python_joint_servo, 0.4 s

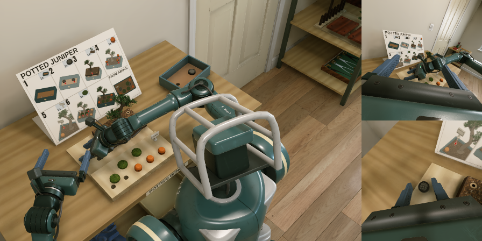R joints 95 11 -96 90 -120 50 52, 551 118 879, 55 48 -68, 65 -76 0, 49. L joints 30 45 22 132 -86 71 1, 404 229 1107, 66 -75 -7, -75 -66 4, 110. Torso joints 246. Base. Camera -284 447 1957, 48 -47 -74, -70 -72 0
right.servo_j([1.664, 0.197, -1.683, 1.575, -2.097, 0.879, 0.908])
right.gripper.move(0.049)
left.servo_j([0.515, 0.792, 0.381, 2.300, -1.507, 1.239, 0.015])
left.gripper.move(0.110)
torso.move(0.246)
base.move(0.000, 0.000, 0.000)

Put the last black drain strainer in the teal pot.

right.servo_j([1.610, 0.174, -1.705, 1.527, -2.142, 0.837, 0.901])
